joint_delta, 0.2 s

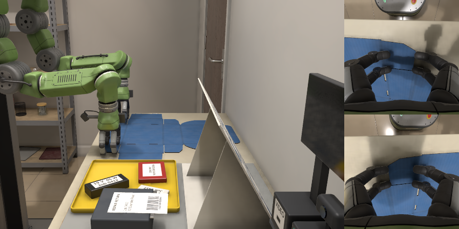R joints 8 -19 29 88 50 -121 -55, 395 -205 2, 1 14 -99, -1 99 14, 46, tips 18 -32 130, 18 30 130, -18 30 130, -18 -31 130. L joints -9 -21 32 85 47 -117 -40, 394 110 1, 0 -14 -99, -1 99 -14, 46, tips 18 32 130, 18 -30 130, -18 -30 130, -18 31 130. Torso joints 779. Base. Camera 573 -1304 456, 2 96 -29, 100 -2 1

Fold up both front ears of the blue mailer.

R501500501498509500501498t500503501i500499500m500499500r500503500 L501500499497509505498498t500498501i500501500m500501500r500498500 B500500500
